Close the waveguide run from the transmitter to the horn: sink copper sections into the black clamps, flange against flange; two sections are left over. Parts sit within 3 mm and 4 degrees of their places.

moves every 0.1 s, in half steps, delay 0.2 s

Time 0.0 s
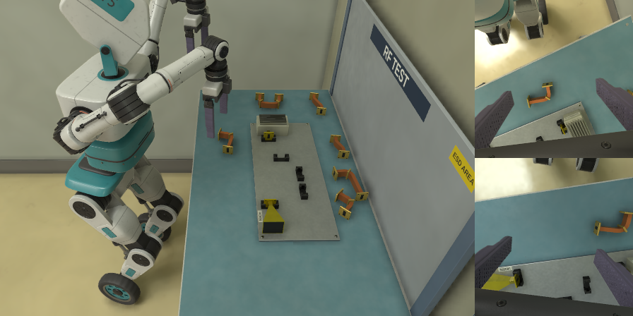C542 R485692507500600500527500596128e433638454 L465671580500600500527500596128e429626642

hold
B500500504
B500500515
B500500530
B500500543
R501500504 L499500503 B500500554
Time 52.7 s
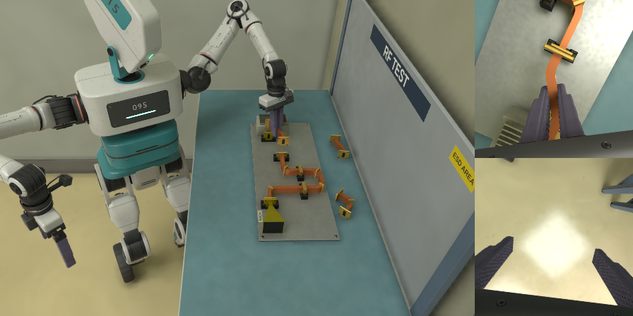C542 R378728407499600498572499430124e315663448 L540734545508599489418500443012e503643617

hold
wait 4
L502498499
hold
L500498500
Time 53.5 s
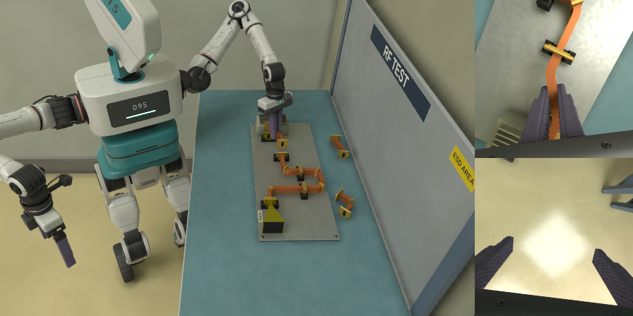C542 R378728407499600498572499430124e315663448 L540736544508599489418500443012e504643616

hold
L500500500
L500510500
L499520498500498500500
L499522498
L498522501
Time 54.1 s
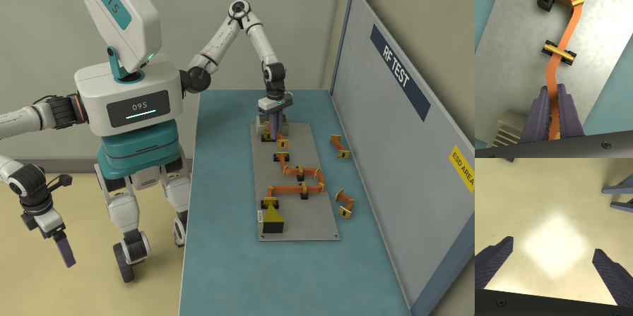C542 R378728407499600498572499430124e315663448 L540736544508599489418500442012e505644616

L500526500
L500528500
L500530500
L498528501
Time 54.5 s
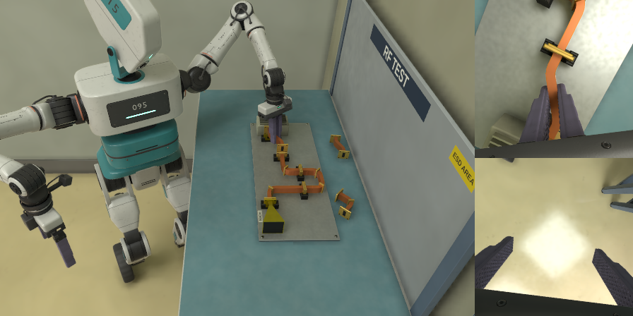C542 R378728407499600498572499430124e315663448 L540742544508599489419500442012e507644615

L498526501
L498536501
L498540501
L498542501
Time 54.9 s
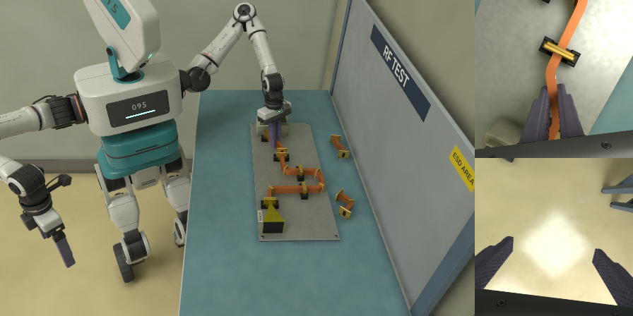C542 R378728407499600498572499430124e315663448 L540746544510599490419502442012e509645613

L498538501
L499536503
hold
hold
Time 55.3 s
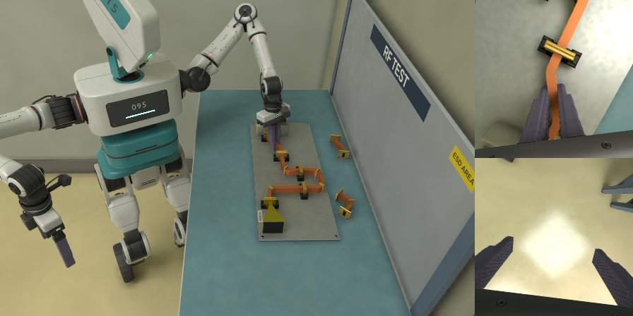C542 R378728408499600498572499430124e315663448 L540749544511599489418502442012e510645612

hold
L498514501501500504510
L498502501500500500518
L500500500
hold
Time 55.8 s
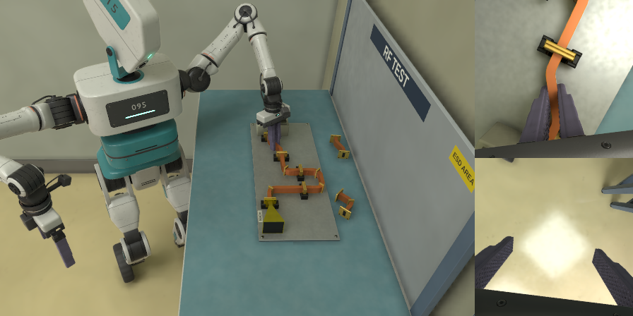C542 R378728407499600498572499430124e315663448 L540750544511599488418502442012e510645612

hold
L500496500
L500480500
L500458500500500500518
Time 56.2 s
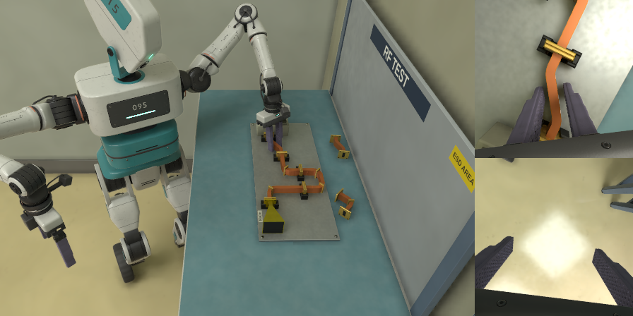C542 R378728407499600498572499430124e315663448 L540750544511599488418502442030e510645613

L500432500
L500416500
L500414500
L500422500e481508520
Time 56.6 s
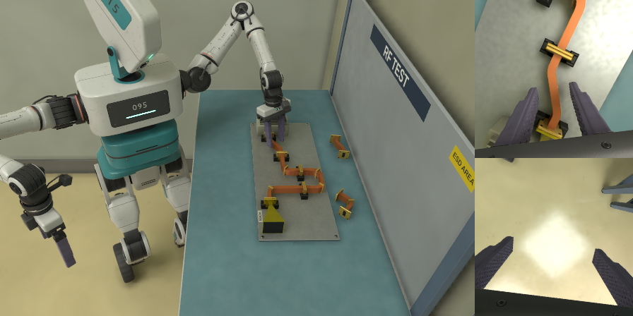C542 R378728407499600498572499430124e315663448 L540741544511599488418502442048e505643615

L500440500e496522520
L500460500e502516512
L500482500
hold
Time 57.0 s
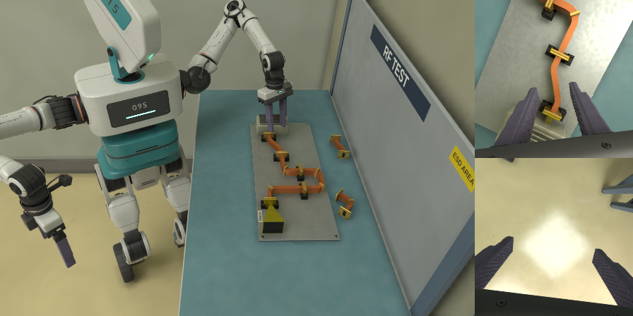C542 R378728407499600498572499430124e315663448 L540724544511599488418502442048e501644619

hold
hold
L500500500
hold
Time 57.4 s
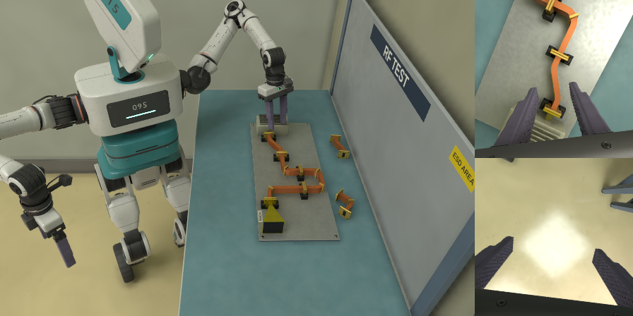C542 R378728407499600498572499430124e315663448 L540721544511599488418502442048e501645619

hold
hold
hold
hold
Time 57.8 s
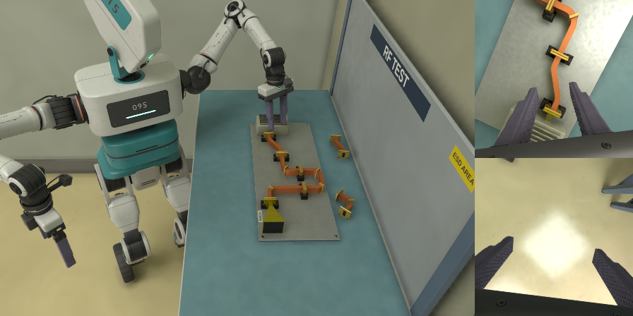C542 R378728407499600498572499430124e315663448 L540721544511599488418502442048e501645619

hold
hold
hold
hold
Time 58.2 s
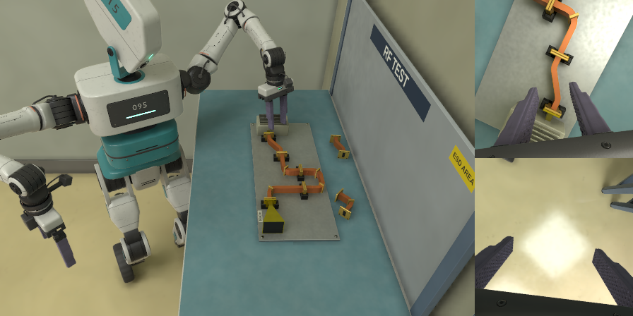C542 R378728407499600498572499430124e315663448 L540721544511599488418502442048e501645619

done
